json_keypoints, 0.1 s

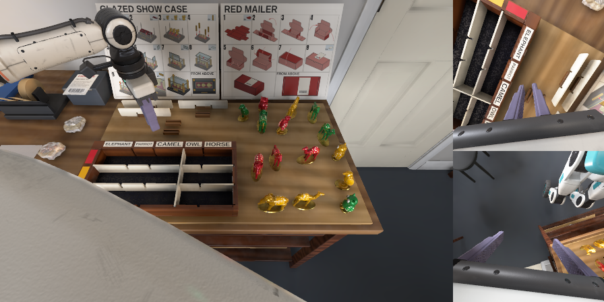R 332 -378 245, 0 0 -100, 0 100 0, 128. L 429 429 75, 0 -1 -100, 48 88 -1, 20. Base. Head 27 53. Camera 136 34 520, 54 28 -79, 46 -89 0
{"right": {"points": [331.6, -378.3, 365.0, 331.7, -452.2, 245.0, 331.7, -304.2, 245.1]}, "left": {"points": [429.6, 430.3, 194.5, 438.8, 447.1, 74.4, 419.6, 411.7, 74.7]}, "base": [0.0, 0.0, 0.000], "head": [0.478, 0.919]}

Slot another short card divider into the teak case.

{"right": {"points": [332.0, -378.1, 365.0, 332.0, -452.1, 245.0, 332.0, -304.1, 245.0]}, "left": {"points": [457.2, 474.9, 194.5, 472.2, 488.3, 74.5, 442.8, 460.7, 74.5]}, "base": [0.0, 0.1, 0.000]}
